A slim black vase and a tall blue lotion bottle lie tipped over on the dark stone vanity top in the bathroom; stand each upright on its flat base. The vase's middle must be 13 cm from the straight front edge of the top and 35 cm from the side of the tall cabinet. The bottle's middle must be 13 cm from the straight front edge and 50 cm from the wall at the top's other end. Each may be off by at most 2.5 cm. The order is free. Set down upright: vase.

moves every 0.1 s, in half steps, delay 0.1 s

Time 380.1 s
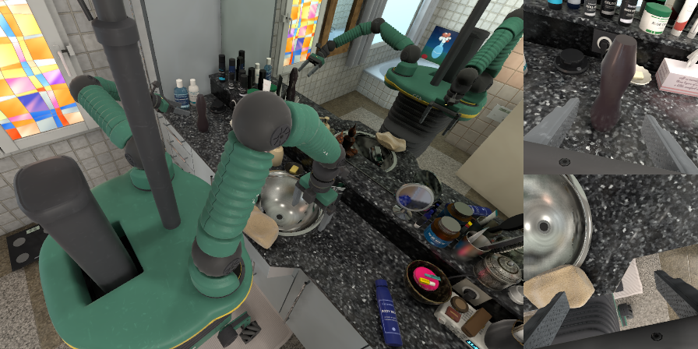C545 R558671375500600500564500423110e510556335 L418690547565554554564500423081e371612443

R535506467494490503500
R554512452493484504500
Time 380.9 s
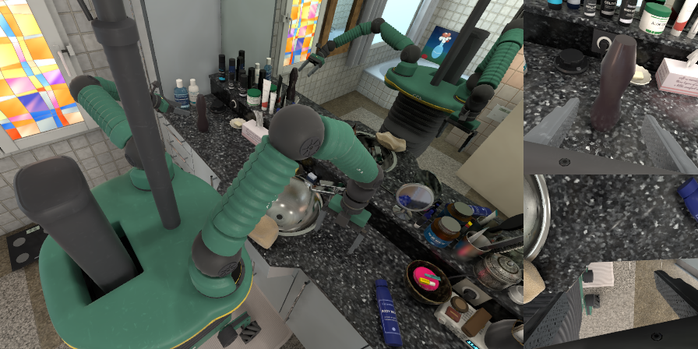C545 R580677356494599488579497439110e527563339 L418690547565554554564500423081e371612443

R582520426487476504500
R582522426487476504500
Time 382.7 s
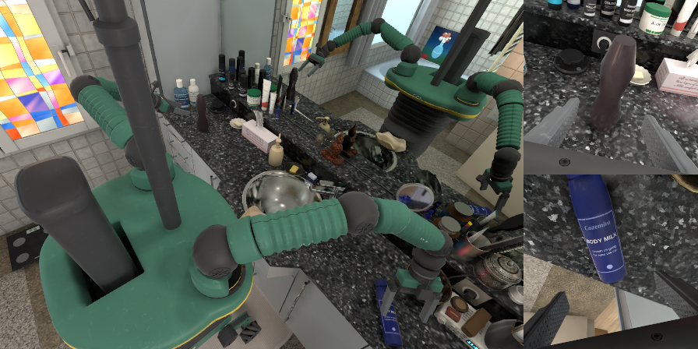C545 R632704311495591458599500488110e566608334 L418690547565554554564500423081e371613443

hold
R500498497
R501496496
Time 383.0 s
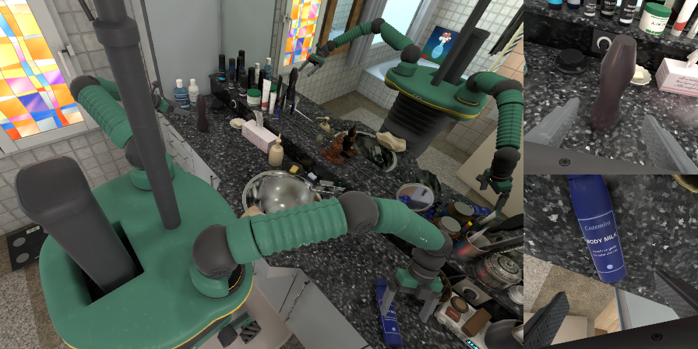C545 R632704311495591458599500488110e566608334 L418690547565554554564500423081e371613443

hold
hold
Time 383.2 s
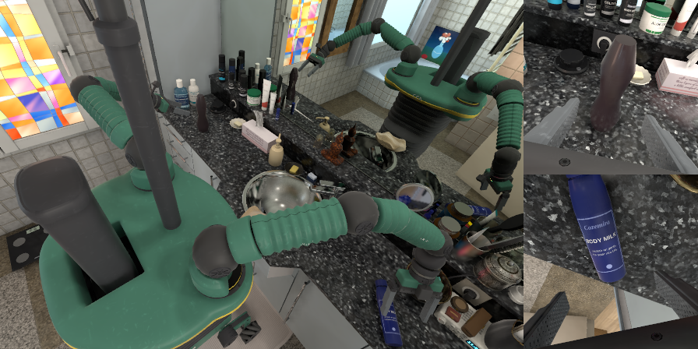C545 R632704311495591458599500488110e566608334 L418690547565554554564500423081e371613443

hold
R499518501500500500469
R499540504
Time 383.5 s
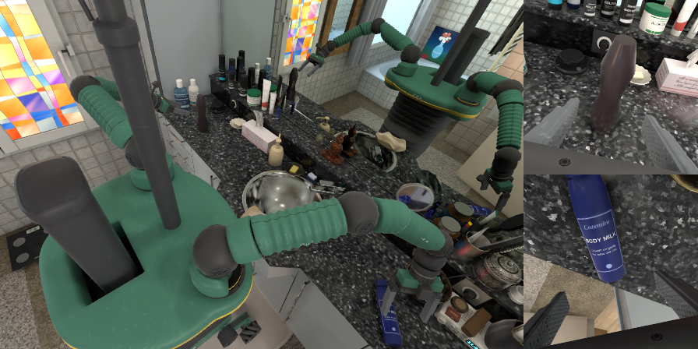C545 R632704311495591458599500488110e566608334 L418690547565554554564500423081e371613443

R499560507500498500500
R500566508501496499500
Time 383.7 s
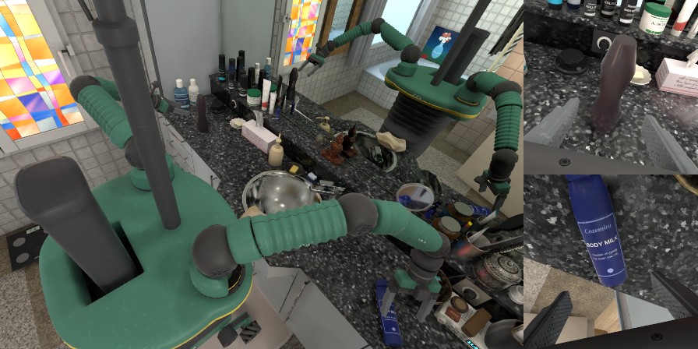C545 R632709312495590458599500489087e567613334 L418690547565554554564500423081e371613443

R500566508
R500558508
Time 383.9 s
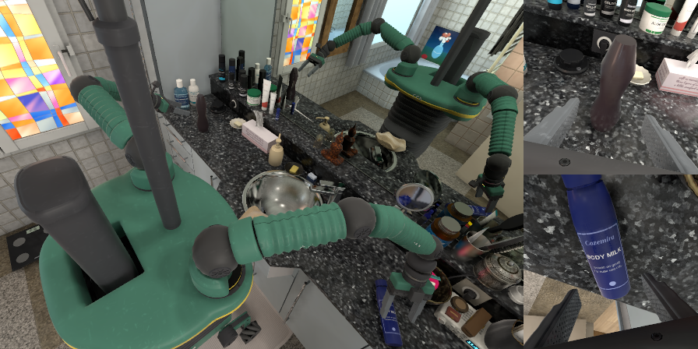C545 R632717313496591458599500490079e568617335 L418690547565554554564500423081e371613443

R500548508
R500540506
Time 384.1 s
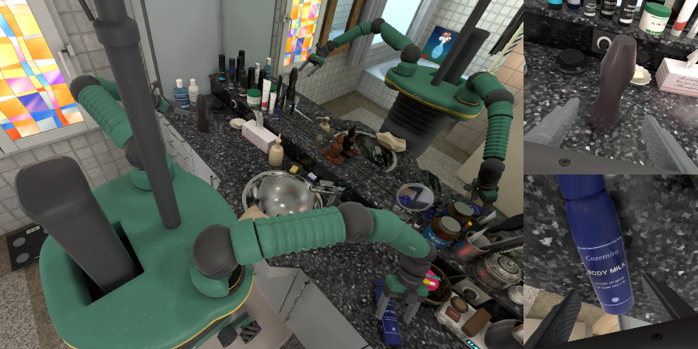C545 R632722314496591458599500490079e568620335 L418690547565554554564500423081e371613443

R500530503
R499522501
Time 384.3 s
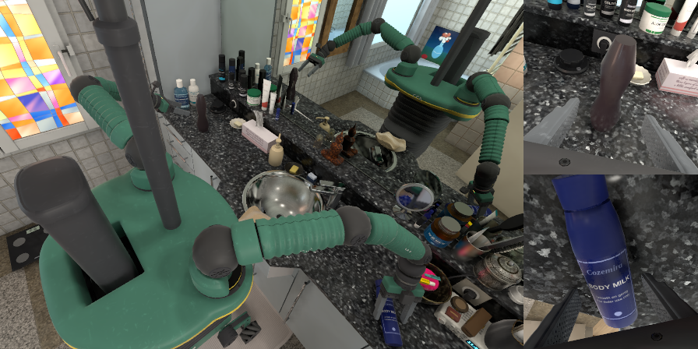C545 R632726315496591458600500490079e568624335 L418690547565554554564500423081e371613443

R500512500
hold
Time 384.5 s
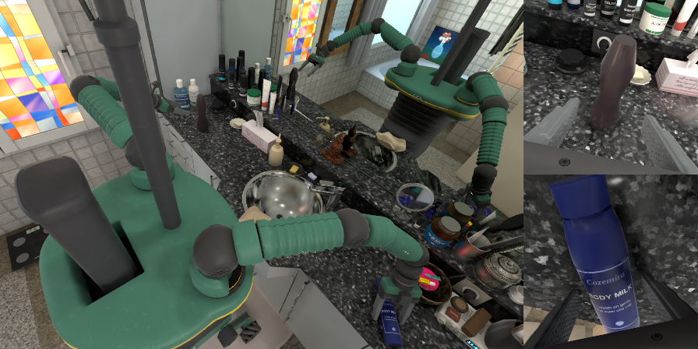C545 R632729315496591458600500490079e569627336 L418690547565554554564500423081e371613443

hold
hold
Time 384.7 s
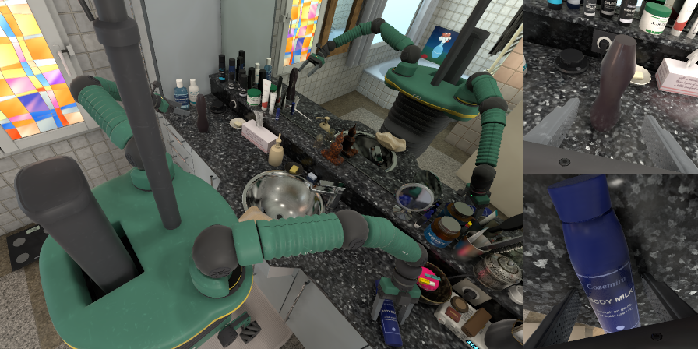C545 R632729315496591458600500490079e569627336 L418690547565554554564500423081e371613443

R500498497500500500494
hold
R499498499500500500494
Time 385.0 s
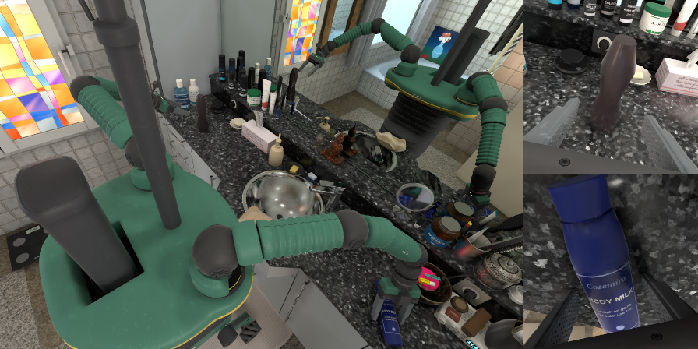C545 R632729315496591458600500490078e569627335 L418690547565554554564500423081e371613443

R499498499500500500494
hold
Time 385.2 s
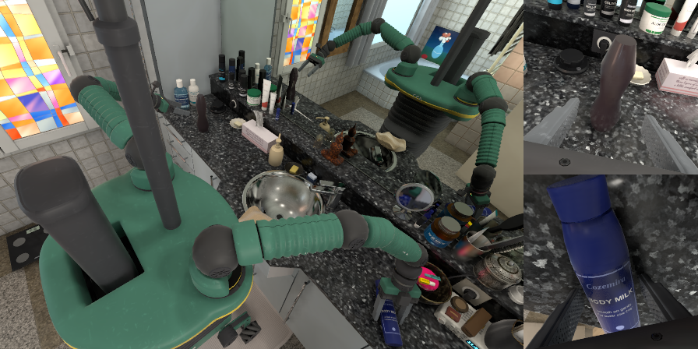C545 R632729315496591458600500490072e569627336 L418690547565554554564500423081e371613443

R500498497501500501494
hold
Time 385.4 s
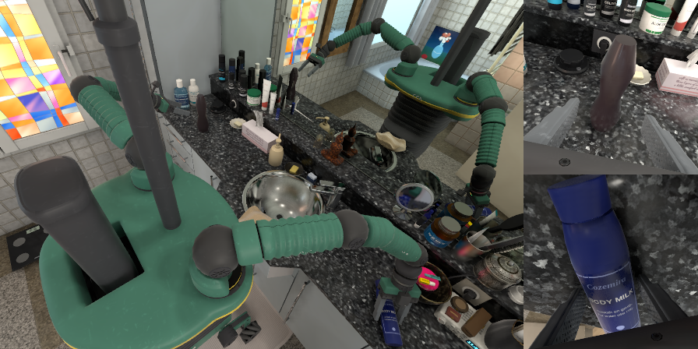C545 R632729315496591458600500490067e568627336 L418690547565554554564500423081e371613443

R499498496500500500494
hold
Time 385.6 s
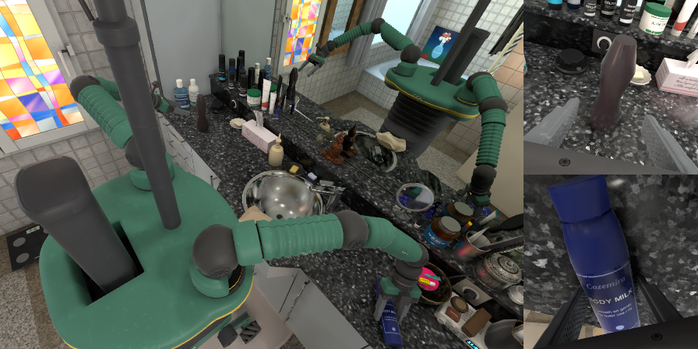C545 R632729315496591458600500490061e569627335 L418690547565554554564500423081e371613443

R499498499500500500494
hold
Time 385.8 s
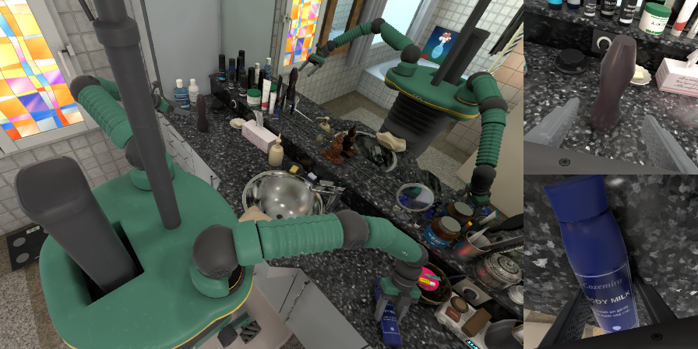C545 R632729315496591458600500490053e569627335 L418690547565554554564500423081e371613443

hold
R499488499501500499494
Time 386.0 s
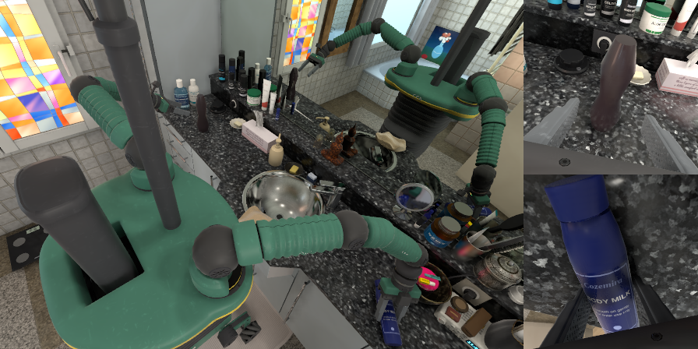C545 R632729315496591458600500490052e569627335 L418690547565554554564500423081e371613443

R500470500
R500450500507500498500
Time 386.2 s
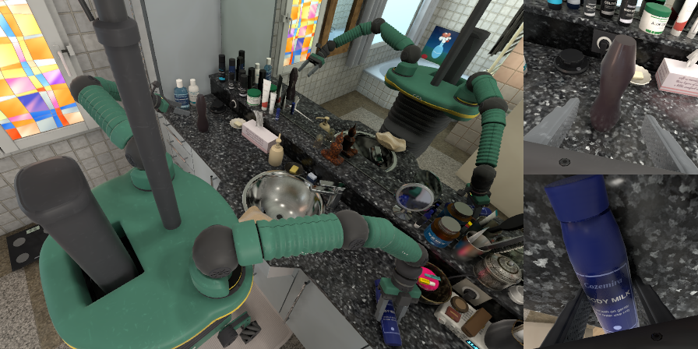C545 R632729315496591458600500490052e569626335 L418690547565554554564500423081e371613443

R499438504517500500500
R494440509527500498500
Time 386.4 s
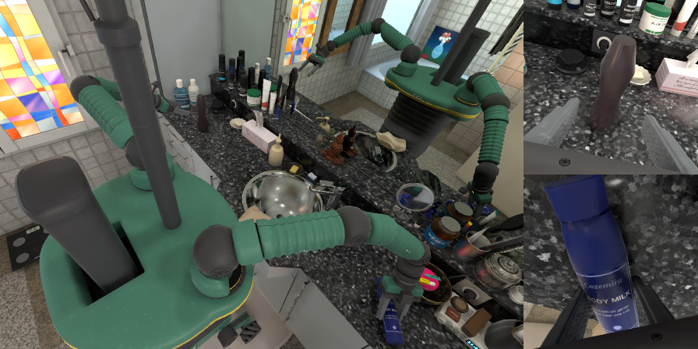C545 R632725315496591460600500490052e568621335 L418690547565554554564500423081e371613443

R492448514535500498500 L499496496
R489456520538500498500
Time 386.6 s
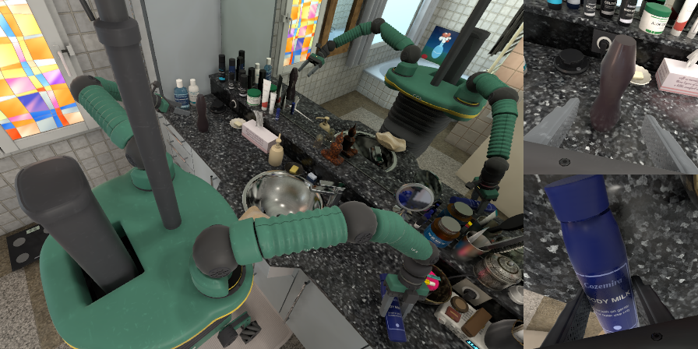C545 R632719317497595468600500490052e567613332 L418690547565554554564500423081e371613443

R488458524540500496500
R486462529540500496500
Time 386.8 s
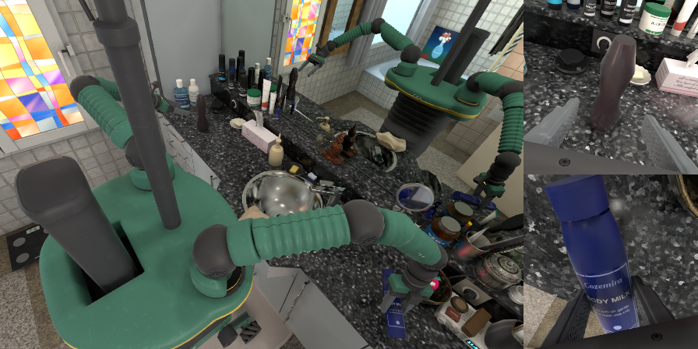C545 R631714319498598481600500491052e566606326 L418690547565554554564500423081e371613443

R484466531540500496500
R481470534540500496500
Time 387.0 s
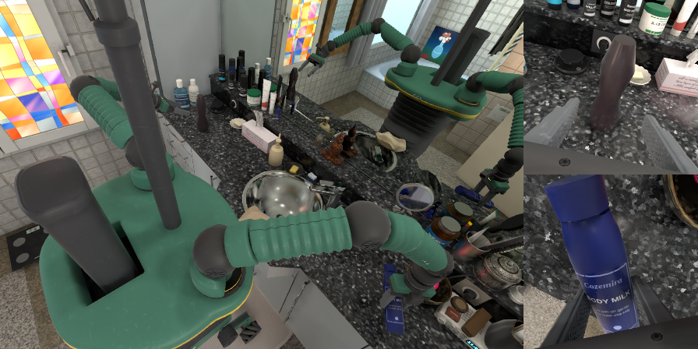C545 R630711322500600494600500491052e564600320 L418690547565554554564500423081e371613443

R478472537541500498500
R478474537541500498500
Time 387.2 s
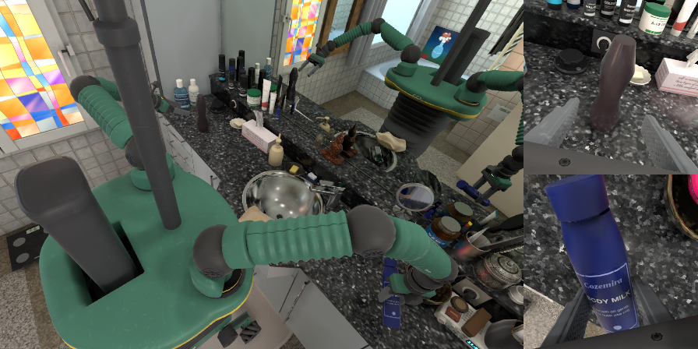C545 R628708325501600508600500491052e563596314 L418690547565554554564500423081e371613443

R478478537540500496500
R477482539540500496500
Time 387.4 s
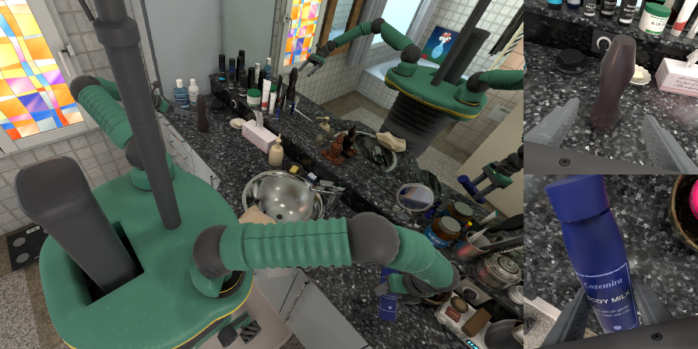C545 R626706329502598522600500491052e561594308 L418690547565554554564500423081e371613443

R475486540541500498500
R477488539541500498500
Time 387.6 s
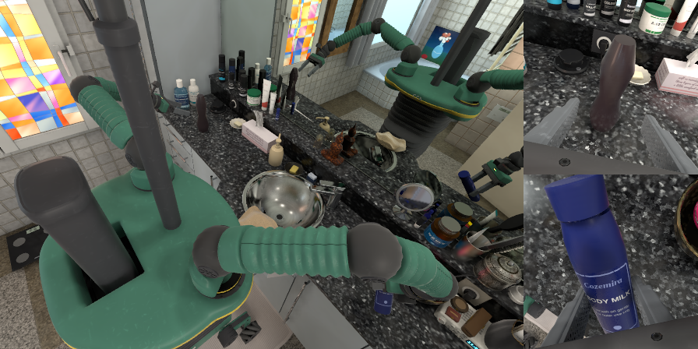C545 R623704333503594535600500491052e559593301 L418690547565554554564500423081e371613443

R478490537540500496500
R478492537540500496500
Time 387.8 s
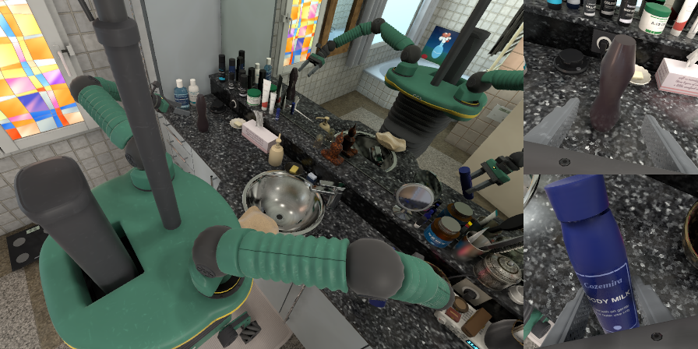C545 R621703338504588547600500491052e558595295 L418690547565554554564500423081e371613443

R478496534541500498500
R481500531541500498500
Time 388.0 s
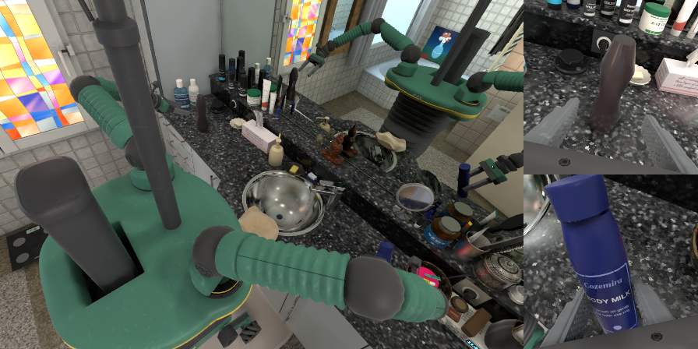C545 R619703342505581559600500491052e557597288 L418690547565554554564500423081e371613443

R482506530540500496500
R485508524537502497500
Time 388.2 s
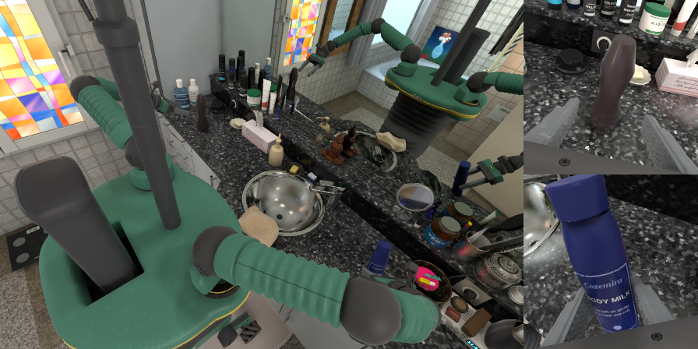C545 R617703345506572570600500491052e556603281 L418690547565554554564500423081e371613443

R488508519534502497500
R490508513530500498500
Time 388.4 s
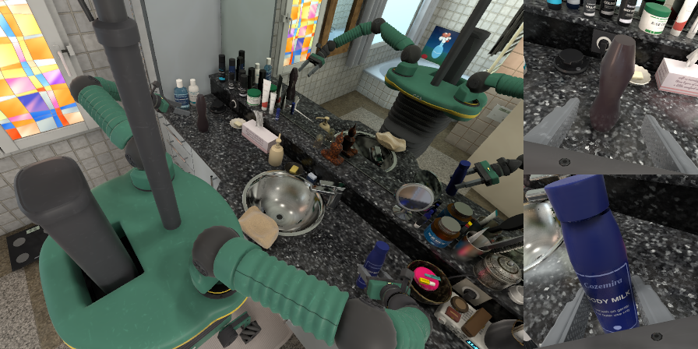C545 R615704348507562578600500491052e555610276 L418690547565554554564500423081e371613443

R492506509525500497500
R494506506520500497500
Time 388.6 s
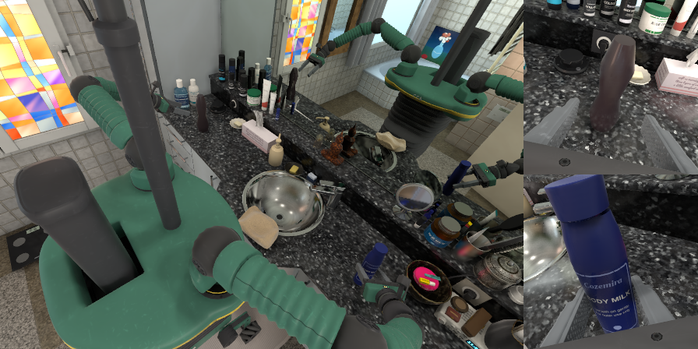C545 R614705350507553585600501491052e554618272 L418690547565554554564500423081e371613443

R494506506516500498500
R496504504510500498500
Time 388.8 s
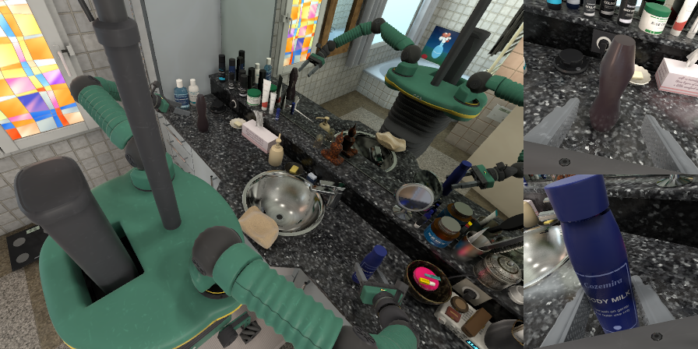C545 R614707351508545589600500491052e553625270 L418690547565554554564500423081e371613443

hold
hold
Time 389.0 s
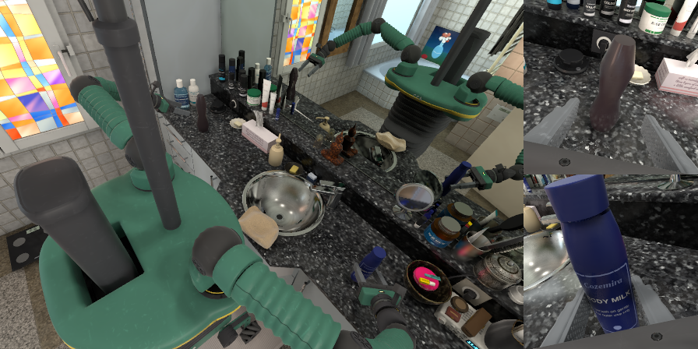C545 R614707351508543590600500491052e553626269 L418690547565554554564500423081e371613443

hold
hold
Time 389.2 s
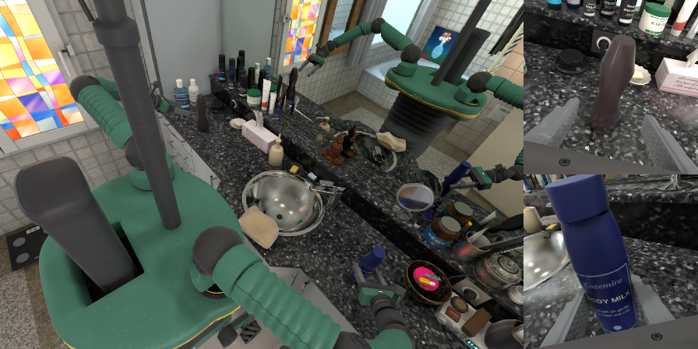C545 R614707351508543590600500491052e553627269 L418690547565554554564500423081e371613443

R499496499501500501500
R497494497
hold
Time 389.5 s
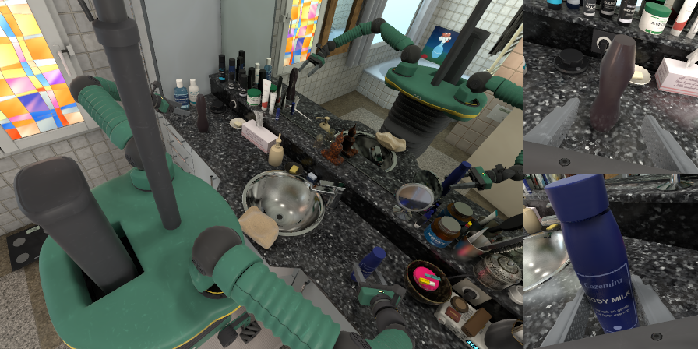C545 R614707351508542590600500491052e553627269 L418690547565554554564500423081e371613443

hold
R497496500
hold
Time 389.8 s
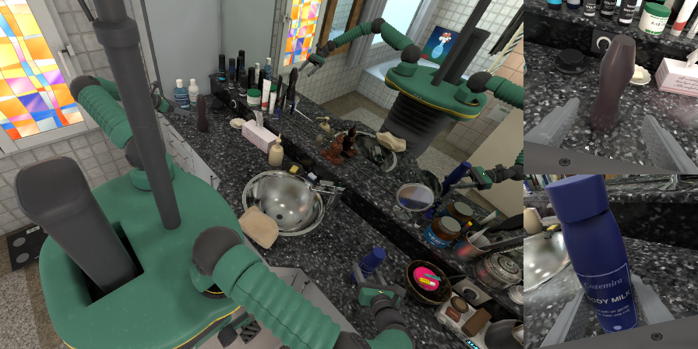C545 R613707351508542590600500491052e553627269 L418690547565554554564500423081e371613443

R499496499
R500502497
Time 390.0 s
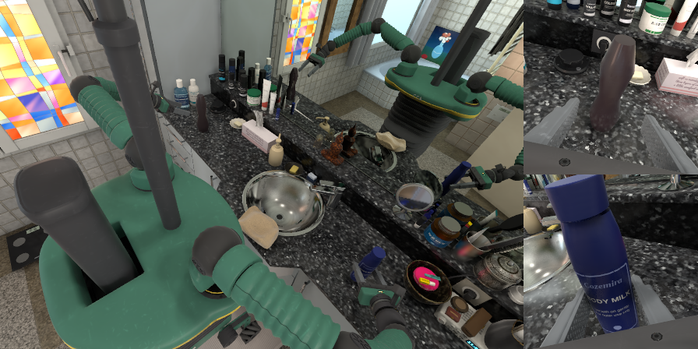C545 R613707351508542590600500491052e553627269 L418690547565554554564500423081e371613443

R499516499
R499524499
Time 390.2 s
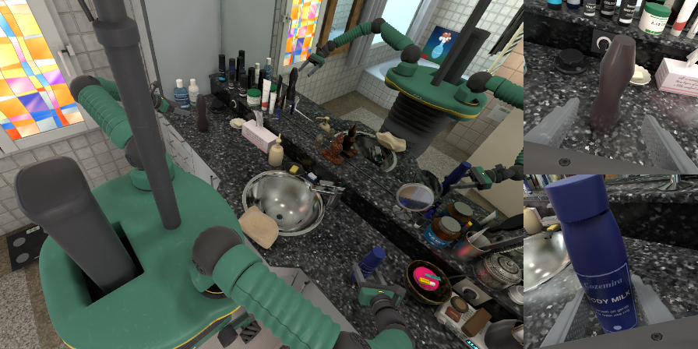C545 R614708351508542590600500491052e553627269 L418690547565554554564500423081e371613443

R500522500499500499500
R500514500
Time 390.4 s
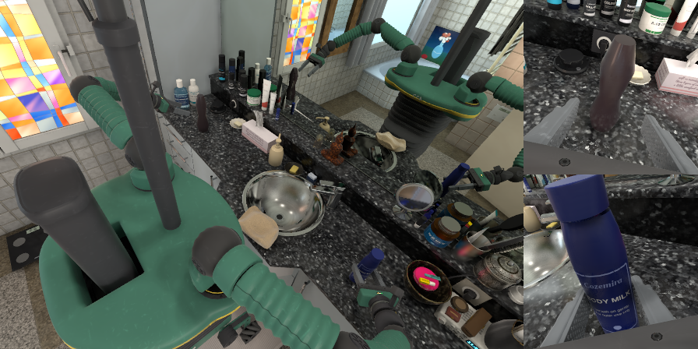C545 R614711351508542590600500491052e554630270 L418690547565554554564500423081e371613443

R499510499
R497504497
